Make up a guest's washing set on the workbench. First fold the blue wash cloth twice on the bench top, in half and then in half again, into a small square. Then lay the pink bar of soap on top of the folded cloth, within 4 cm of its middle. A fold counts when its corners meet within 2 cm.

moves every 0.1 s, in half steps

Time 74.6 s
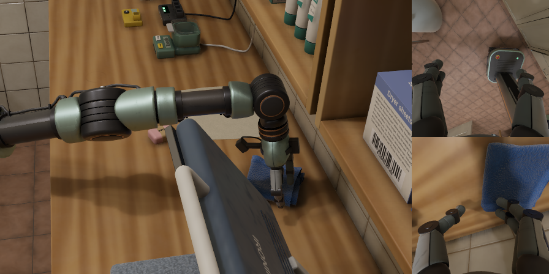C537 R545714488521598496520499598056t500463645i512537647m488536647e454669490 L297723634500600500583500444126t500575645i512426647m488426647e225649605

R496484512490446500500
R496484516488434500500
R496484518486426498500
R496484518486422498500
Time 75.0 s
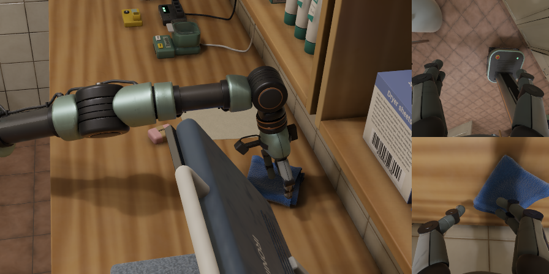C537 R545711492523597498472509596056t500463645i512537647m488536647e453666489 L297723634500600500583500444126t500575645i512426647m488426647e225649605

R496486518484416498500
R498488518482414498500
R500490518482414498500
R502492516484420498500
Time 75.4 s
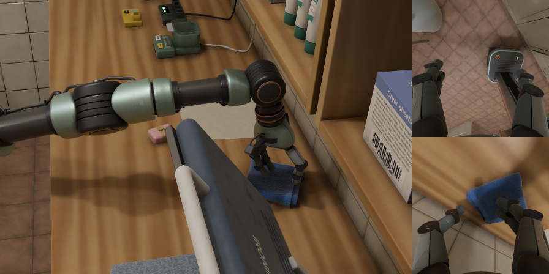C537 R545709496524597501422519560056t500463645i512537647m488536647e453665489 L297723634500600500583500444126t500575645i512426647m488426647e225649605

R502494516484424496500
R504496514484428496500
R504496510484434496500
R506498508482438496500
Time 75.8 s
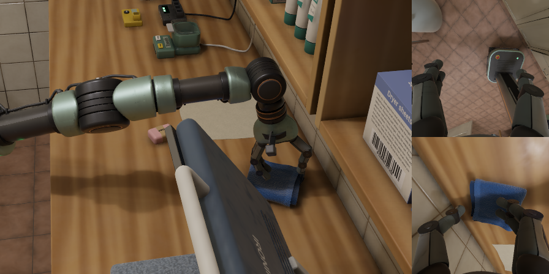C537 R547709499526597502404526512056t500463645i512537647m488536647e453665491 L297723634500600500583500444126t500575645i512426647m488426647e225649605

R508500508482436494500
R510500508482436492500
R512500506480438492500
R512500506478440492500
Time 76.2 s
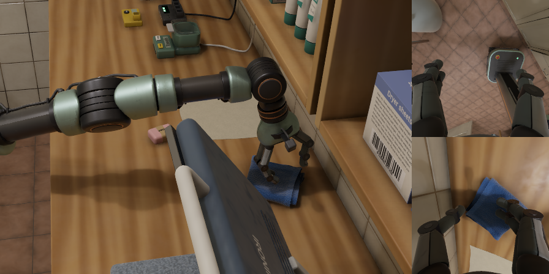C537 R549709500529596501409528469056t500463645i512536647m488536647e453665493 L297723634500600500583500444126t500575645i512426647m488426647e225649605

R514502506476440492500
R514504506476440490500
R516504504474440490500
R516504504472440490500
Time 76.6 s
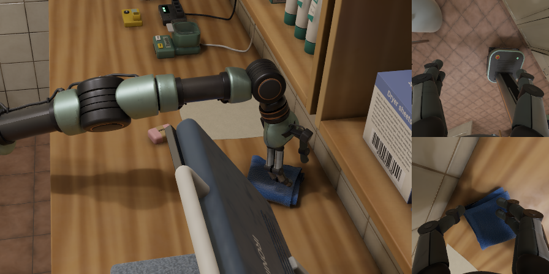C537 R553711502536593498438522424056t500463645i512536647m488536647e454665493 L297723634500600500583500444126t500575645i512426647m488426647e225649605

R518506504470442492500
R518508504472446492500
R516506502476456494500
R510504500484472496500
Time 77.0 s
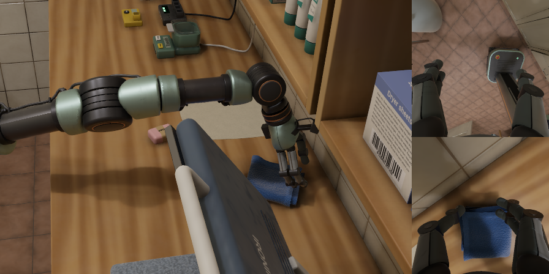C537 R557713502542591495468509406056t500463645i512536647m488536647e454666495 L297723634500600500583500444126t500575645i512426647m488426647e225649605

R504500500492486498500
hold
hold
hold
R504502520510498496500
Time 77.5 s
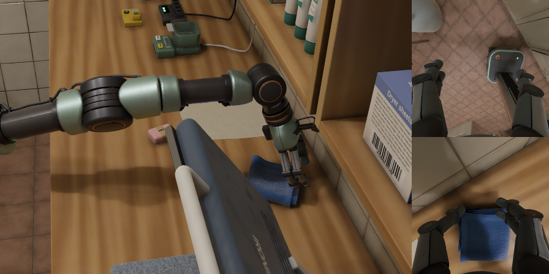C537 R558713502543590494474506404056t500463645i512536647m488536647e454667496 L297723634500600500583500444126t500575645i512426647m488426647e225649605

R510506538518496494500
R510504536516496494500
R508502526512498496500
R502500514
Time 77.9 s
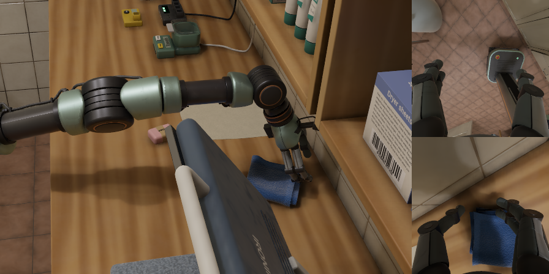C537 R560714509546589504476516404056t500463645i512536647m488536647e455668497 L297723634500600500583500444126t500575645i512426647m488426647e225649605

hold
hold
hold
R494500490486498502500t500504501i500496500m500496500
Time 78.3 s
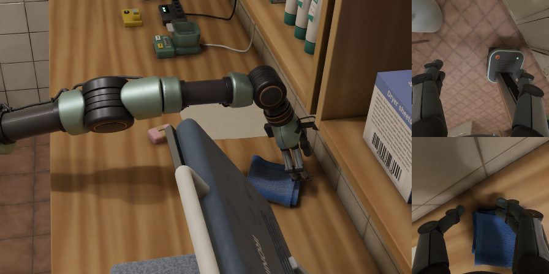C537 R561715510546589505476517404056t500463645i512536647m488536647e455668497 L297723634500600500583500444126t500575645i512426647m488426647e225649605

R492504480472498504500i500495500m500495500
R492506478468498506500t500501501i500499500m500499500
R492508480472498506500t500504499i500496499m500496499
R492508486478500504500t500502500m500498500
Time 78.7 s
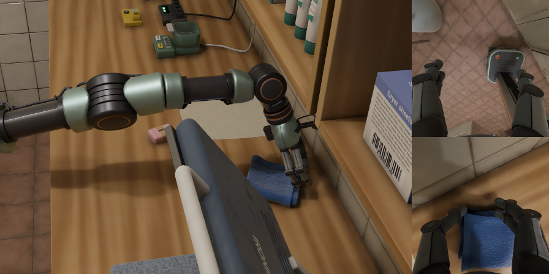C537 R560716506543590488478498403049t500467646i512533647m488533647e456669502 L297723634500600500583500444126t500575645i512426647m488426647e225649605

R494508488484500502500t500504499m500497499
R494508494490500502500t500507498i500495499m500495499
R496508496t500499500i500500501m500499500
R498508498t500498501i500501501m500501501
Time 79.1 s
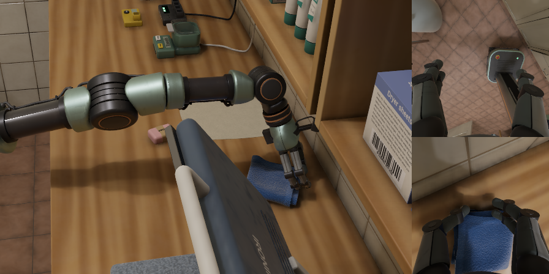C537 R559719504541589481478489403041t500471645i512529646m488529646e456670503 L297723634500600500583500444126t500575645i512426647m488426647e225649605

R498510498
R496510500
R496510500
R498510500
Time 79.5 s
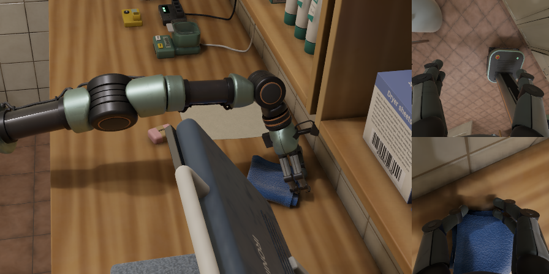C537 R559721504541589481478489403044t500469646i512530647m488530647e456670502 L297723634500600500583500444126t500575645i512426647m488426647e225649605

R498510498
hold
Rt500499500
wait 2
R498504496t500493500i500505500m500506500
R496504494t500492500m500508500
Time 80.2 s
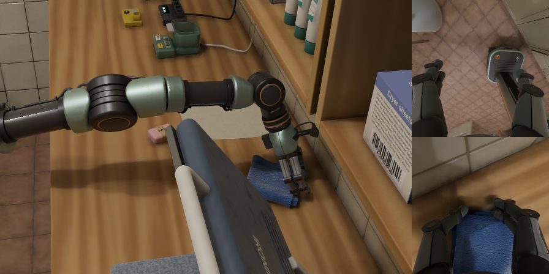C537 R559722504541589481478489403044t500469646i512531647m488530647e456671502 L297723634500600500583500444126t500575645i512426647m488426647e225649605

R496504492t500491500m500508500
R496502490m500507500
Rt500494500m500506500
Rm500505500
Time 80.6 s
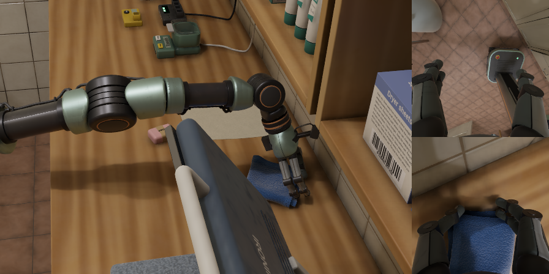C537 R559722503541589481478490403056t500462645i512535647m488536646e456670501 L297723634500600500583500444126t500575645i512426647m488426647e225649605

R498494498
R498484498t500501500i500498499m500499500
R500476498t500507500i500495499m500495500
R500472498t500511499i500493499m500491500
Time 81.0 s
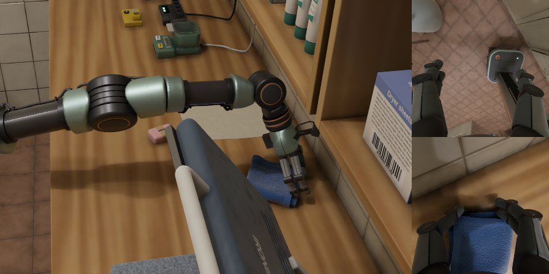C537 R559720503541589481478489403055t500462645i512533646m488537646e456670502 L297723634500600500583500444126t500575645i512426647m488426647e225649605

R498474500502500498500i500494499
R498478504504500498500i500495500m500494500
R500484508512500498500t500494501i500506501m500504500
R502486514520500496500
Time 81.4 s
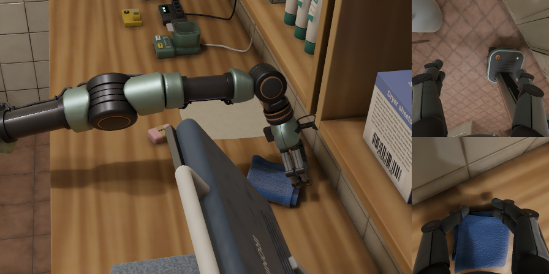C537 R559716504542589484478494403042t500470645i512528646m488530646e456670503 L297723634500600500583500444126t500575645i512426647m488426647e225649605

R502490518526502494500
R500492522530502494500
R498494518528500496500
R498496514520500496500i500501500
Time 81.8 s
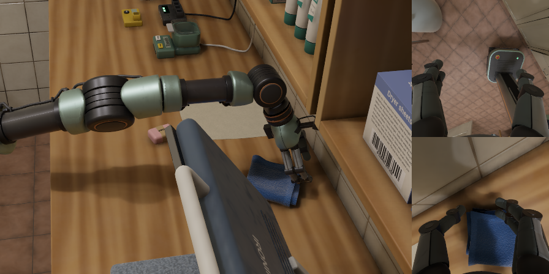C537 R560714508545589502477514404054t500464645i512535647m488535646e455668497 L297723634500600500583500444126t500575645i512426647m488426647e225649605

R500498508512500498500
hold
hold
hold
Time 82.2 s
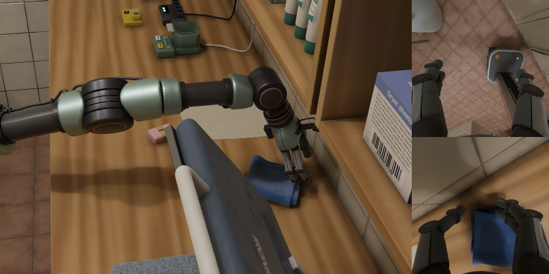C537 R560715510546589506477519404054t500464645i512535647m488535646e455668496 L297723634500600500583500444126t500575645i512426647m488426647e225649605

hold
R496496498
R496498494490500500500t500505500i500495500m500495500
R496504488476502504500
R494508486466502506500t500505500i500495500
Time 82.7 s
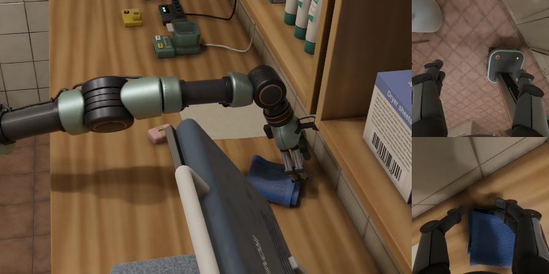C537 R560715509545589502477514404050t500466646i512533647m488533646e455668498 L297723633500600500583500444126t500575645i512426647m488426647e225649605

R494510488466502506500t500504500i500495500m500495500
R494508488472502504500t500503499i500497499m500498500
R496508490482500504500t500502500i500498500m500498500
R496510492490500502500t500503500i500498500m500498500
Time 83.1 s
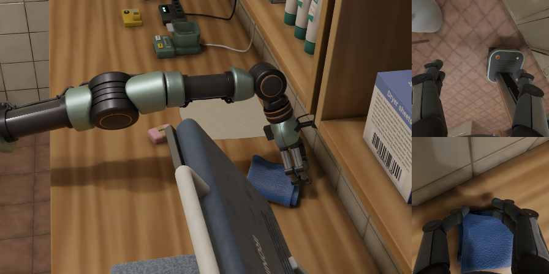C537 R559717505541589481476490403040t500471645i512528646m488529646e457672506 L297723634500600500583500444126t500575645i512426647m488426647e225649605

R498512496t500506499i500495499m500496499
R498510498498500500500t500500501i500499500m500499500
R496510498t500498500i500501500
R496510500
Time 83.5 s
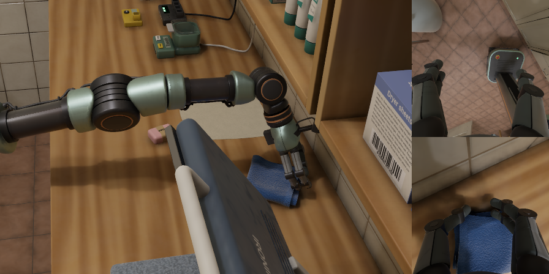C537 R559720505541589478476488404036t500473646i512526646m488527646e457673506 L297723634500600500583500444126t500575645i512426647m488426647e225649605

R498510500
R498508498
hold
hold
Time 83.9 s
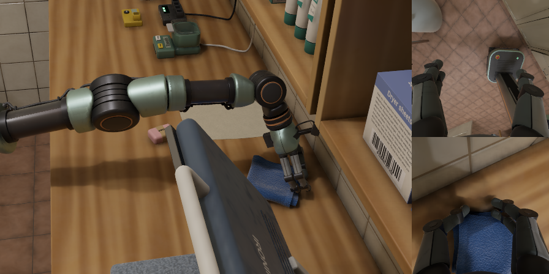C537 R559722505541589478476488404038t500472645i512527646m488527646e457673505 L297723634500600500583500444126t500575645i512426647m488426647e225649605

R496502496t500495501i500505501m500506501
R496502494t500488500i500510500m500513500
R496500492t500487500i500509500m500514500
R496498490t500489500m500513500
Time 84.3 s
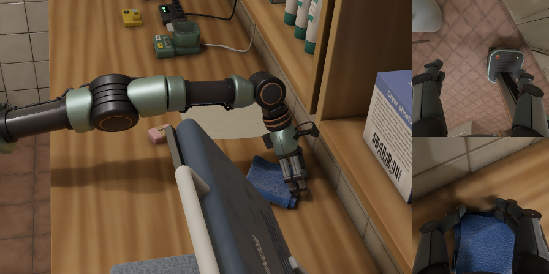C537 R559722504541589478476488404051t500465646i512533647m488533646e457672504 L297723634500600500583500444126t500575645i512426647m488426647e225649605

R496498490t500497500m500509500
Rm500504500
R498498496t500503500i500498500m500498500
Rt500508499i500494499m500492500
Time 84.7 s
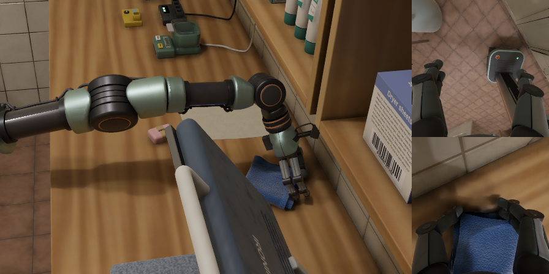C537 R559722503541589479476488404064t500459645i512537647m488543646e456671503 L297723634500600500583500444126t500575645i512426647m488426647e225649605

Rt500512499i500491499m500489500
Rt500511498i500492499m500490499
Rt500507499i500494499m500492499
Rt500503500i500496500m500495500
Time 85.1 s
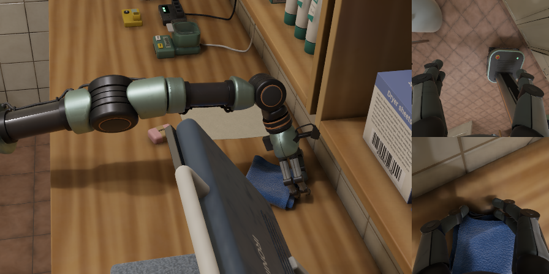C537 R559723503541589479476488404043t500470644i512528646m488532646e456671503 L297723634500600500583500444126t500575645i512426647m488426647e225649605

hold
Rt500500501
Rt500497501i500503501m500502500
R498494498t500491501i500510501m500508500
R498488498t500487501i500515501m500512501
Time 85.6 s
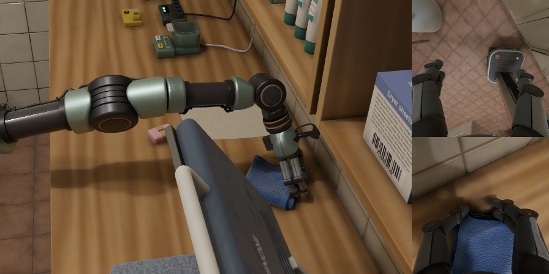C537 R559722503541589478476488404041t500470645i512527646m488530646e456671503 L297723634500600500583500444126t500575645i512426647m488426647e225649605

R500484498t500488500i500513500m500511500
R502478498498500496500m500507500
R506472496496500494500t500497500m500503500
R504470496500500494500
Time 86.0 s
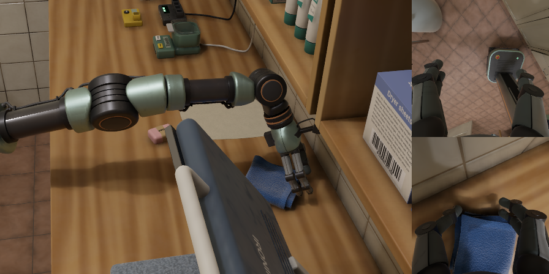C537 R560718502543588477475487404067t500457645i512541646m488542646e456671504 L297723634500600500583500444126t500575645i512426647m488426647e225649605

R500476498504500496500
R498480502512500496500
R498480506518498496500
R496484510528498496500
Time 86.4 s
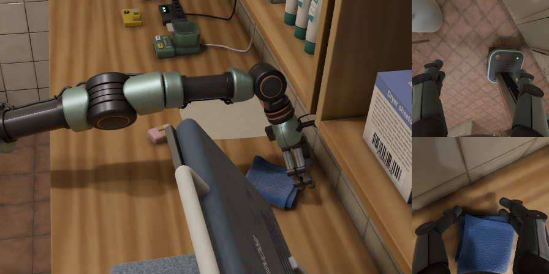C537 R561715503545588483475493403068t500457646i512542646m488542647e456669501 L297723634500600500583500444126t500575645i512426647m488426647e225649605

R496486512534498498500
R494490510532498500500
R496492508524500500500
R496496506514500500500
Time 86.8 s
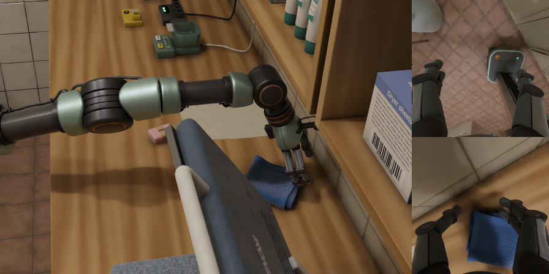C537 R560712506546589504476517404068t500457646i512542646m488542647e455667495 L297723634500600500583500444126t500575645i512426647m488426647e225649605

hold
hold
hold
R486498500512534504500t500508500i500492500m500492500
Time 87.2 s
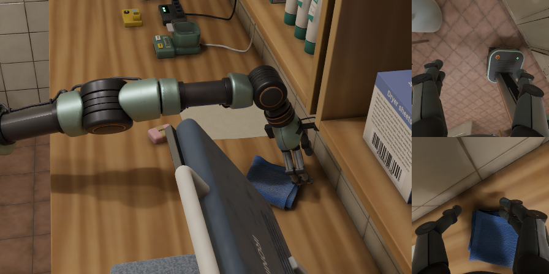C537 R560712506546589506477518404068t500457646i512542646m488542647e454667494 L297723634500600500583500444126t500575645i512426647m488426647e225649605

R476498502524568510500t500512500i500488500m500488500
R474496504528578512500t500512500i500488500m500488500
R474496504526578512500
R476496504524576510500t500504499
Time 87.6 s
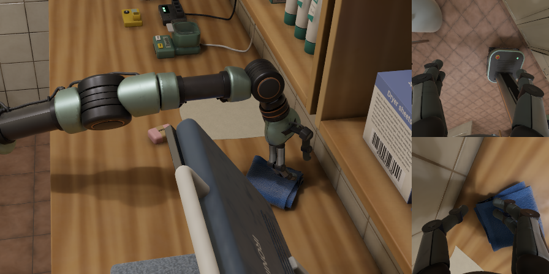C537 R555712507539592499427530439043t500470646i512530646m488530647e454665495 L297723634500600500583500444126t500575645i512426647m488426647e225649605

R476498502522574508500t500503500i500497500m500497500
R476498502518570506500t500503500i500498500
R476498502516564506500t500506499i500495499m500495499
R478498502516560504500t500501500i500499500m500499500
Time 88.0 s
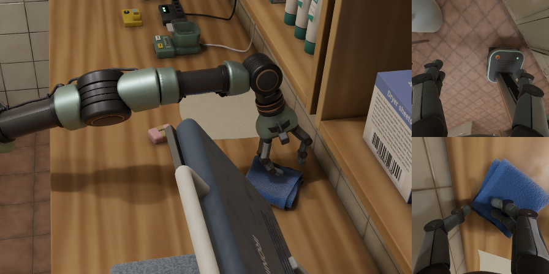C537 R551712508533594493406532486035t500474645i512526646m488526646e453664497 L297723634500600500583500444126t500575645i512426647m488426647e225649605

R482498502514556504500t500505499i500496499m500496499
R482498502512552504500t500499500i500499500m500499500
R482498502510548504500t500502500i500498500m500498500
R482498500508540502500t500498501i500500501m500500501
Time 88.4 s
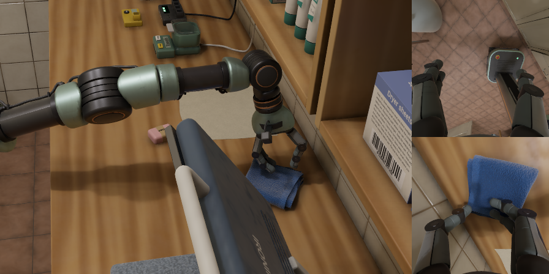C537 R547713508527596490407529524032t500475645i512524646m488525646e453663498 L297723634500600500583500444126t500575645i512426647m488426647e225649605

R484498500506534502500
R486500500506528504500
R488500502504524504500
R488500500504516502500
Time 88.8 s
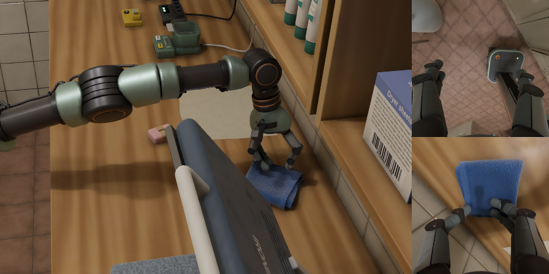C537 R545713509523597488413526542034t500474646i512525647m488525647e453664500 L297723634500600500583500444126t500575645i512426647m488426647e225649605

R488500500504512502500
R490504498502506504500
R492510500502502504500
R494518500502500504500
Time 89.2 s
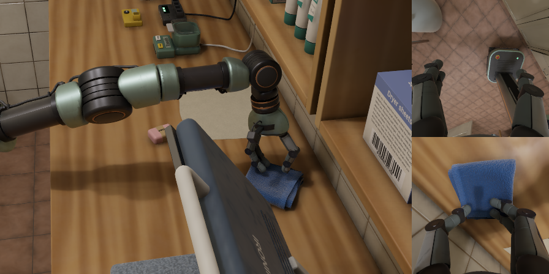C537 R543715509520597489414523546034t500474646i512525647m488525647e454664499 L297723634500600500583500444126t500575645i512426647m488426647e225649605

R494522498502500504500
R494522498502498504500
R490518498502498504500
R484510498502500504500
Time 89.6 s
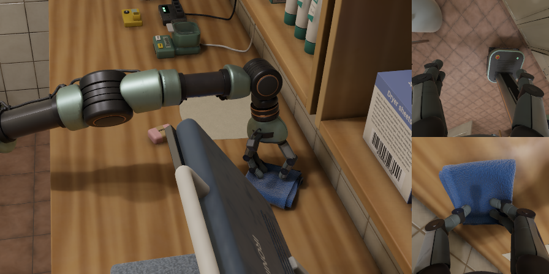C537 R542720508517598490413520546033t500474646i512524647m488524647e454665498 L297723634500600500583500444126t500575645i512426647m488426647e225649605

R476504500502502504500i500501500m500501500
R460502500502500504500
R446502502502500504500m500502500
R436502504504500504500i500503501m500503500
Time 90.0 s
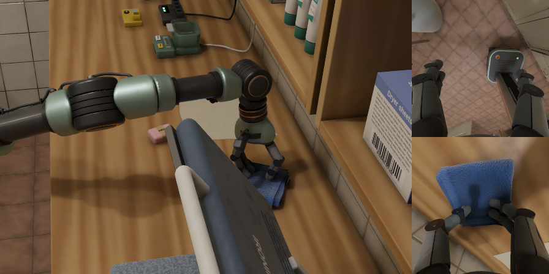C537 R533720509514599492413517547032t500474646i512523646m488523646e451662488 L297723634500600500583500444126t500575645i512426647m488426647e225649605

R430502504504500504500i500504501
R430502504502500504500m500504501
R432502504502500506500i500504501
R444502504i500504501
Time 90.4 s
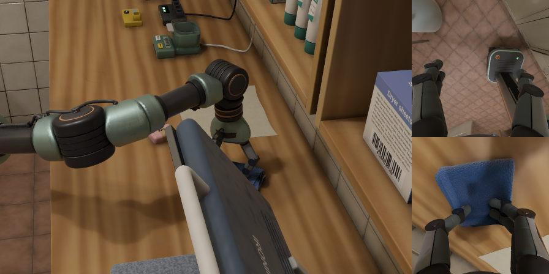C537 R519720510512599494413513547033t500474646i512524646m488524646e447667470 L297723634500600500583500444126t500575645i512426647m488426647e225649605

R456500502502500506500i500504501
R474494500i500504501m500503501
R488488500502500506500i500504501
R500474500502500506500m500503501
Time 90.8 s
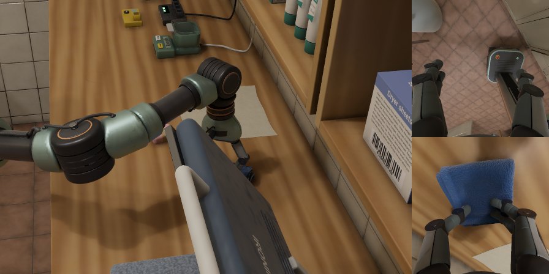C537 R515719511508600496412509547035t500474646i512526647m488526647e447672466 L297723634500600500583500444126t500575645i512426647m488426647e225649605

R508464502502500506500i500503500
R512470508502502504500i500500499m500499500
R518484514504504504500i500498500
R530494524504508506500i500497500m500498499
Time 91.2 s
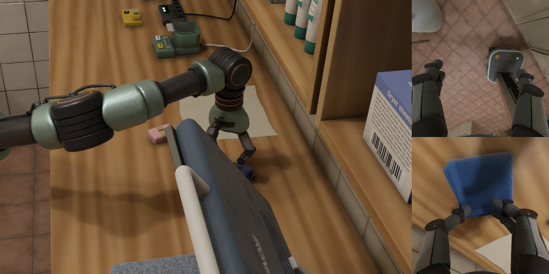C537 R518714512505600497413505548036t500474646i512527647m488527647e446662474 L297723634500600500583500444126t500575645i512426647m488426647e225649605

R538498534504514506500
R534500534504512504500
R524500526502508502500
R512498512502506500500
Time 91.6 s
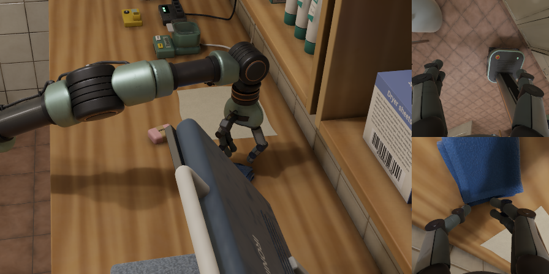C537 R526715520500600499417501556034t500474646i512525647m488525646e450658492 L297723634500600500583500444126t500575645i512426647m488426647e225649605

hold
hold
hold
R504518502506496510500t500501500i500499500
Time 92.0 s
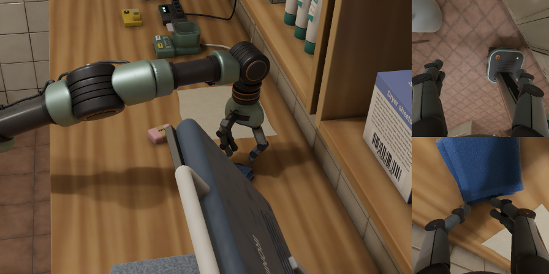C537 R526715520500600500417500556034t500474646i512525647m488525646e450658493 L297723634500600500583500444126t500575645i512426647m488426647e225649605

R510534508512494518500t500504499i500497499m500498500
R510536508510494516500t500502500i500498500
R504528504506498508500t500503499i500497499
R496518498504500504500t500499500i500500501
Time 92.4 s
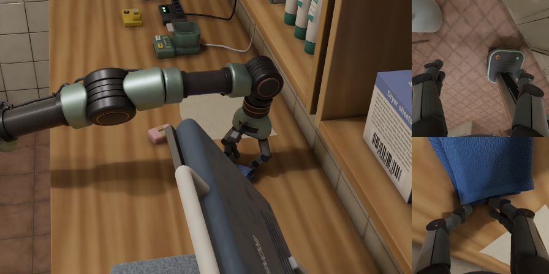C537 R527722521490599506416488553029t500477645i512522646m488524646e455667502 L298723634500600500583500444126t500575645i512426647m488426647e225649605

R494510496t500499500i500501500
R496506498i500501500
hold
Rt500499501
hold
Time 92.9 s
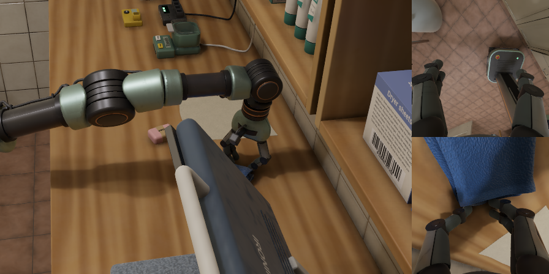C537 R527723521490599507416488553029t500477645i512523646m488523646e455667502 L297723634500600500583500444126t500575645i512426647m488426647e225649605

R498502498500500502500t500502501i500497500m500496500
R496502500t500504500i500496500
R494504502502500502500t500505500i500496500m500495500
R490502504502500504500t500505500i500496500m500495500
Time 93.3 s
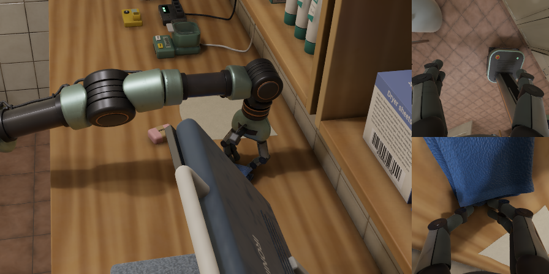C537 R527723521489599507416487553023t500480645i512520646m488520646e455667502 L297723634500600500583500444126t500575645i512426647m488426647e225649605

R488502502502500504500t500504500i500496500m500495500
R490502504502500504500t500504500i500496500m500495500
R488502504504500504500t500504500i500496500m500495500
R488502504504500506500i500496500m500495500
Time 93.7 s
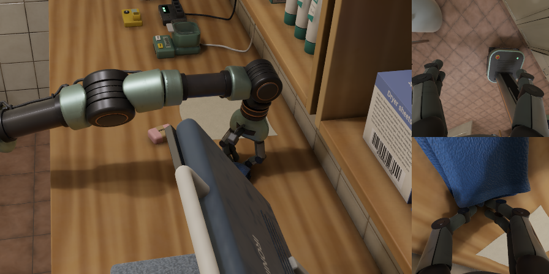C537 R525723522487599509417484553012t500486645i512515646m488514646e455667501 L297723634500600500583500444126t500575645i512426647m488426647e225649605

R488500504t500503501i500496501m500495500
R488500504502500504500t500503501i500496501m500495500
R488500504502500504500t500503501i500496500m500495500
R490502502502500504500t500504500i500494500m500495500
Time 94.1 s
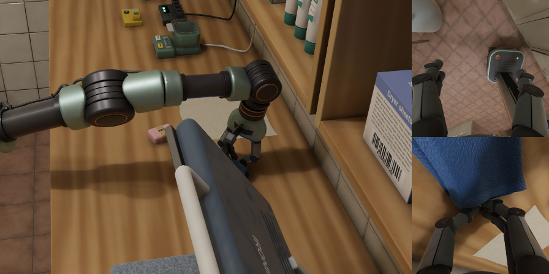C537 R523723523484598511417480553003t500490645i512510647m488508647e455667500 L297723634500600500583500444126t500575645i512426647m488426647e225649605

R492502502t500504500i500494500m500495500
R494500500502500502500t500504500i500495500m500495500
Rt500504501i500494500m500495500
Rt500505500i500493499m500496500
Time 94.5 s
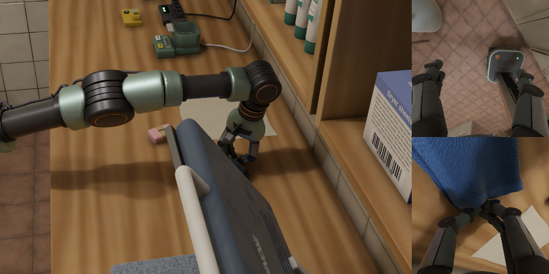C537 R522723524482598512418479552000t500493646i512507648m488503647e455667500 L297723634500600500583500444126t500575645i512426647m488426647e225649605

R496502500t500502499i500497498m500499499
Rt500507497i500492497m500494498
Rt500511494i500489495m500491496
R498502498t500514494i500487495m500490496
hold
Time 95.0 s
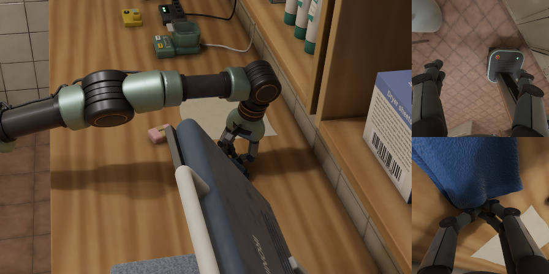C537 R522723524482598512418479552000t500494646i512506648m488501647e455666500 L297723634500600500583500444126t500575645i512426647m488426647e225649605

hold
Rt500512494
R498500498
R498492496498500496500
R498484496498500490500
R496474494498502486500
